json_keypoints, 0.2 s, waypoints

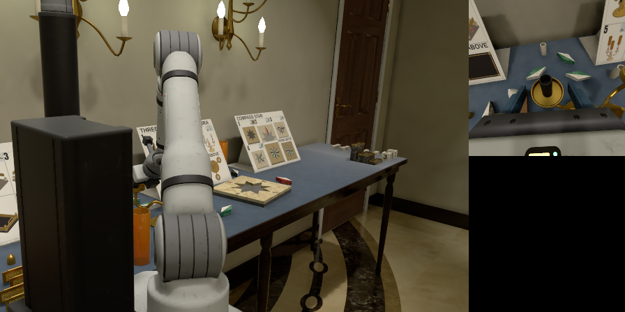R 381 580 920, 9 79 -61, 99 -10 1, 78. Base. Camera -403 -476 1333, 75 62 -23, 65 -76 4
{"arm": {"points": [369.9, 485.9, 992.9, 332.0, 585.4, 919.0, 429.5, 575.4, 920.5]}, "base": [0.0, 0.0, 0.000]}

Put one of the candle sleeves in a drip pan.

{"arm": {"points": [369.5, 477.4, 1004.6, 331.7, 577.0, 930.8, 429.1, 567.0, 932.2]}}
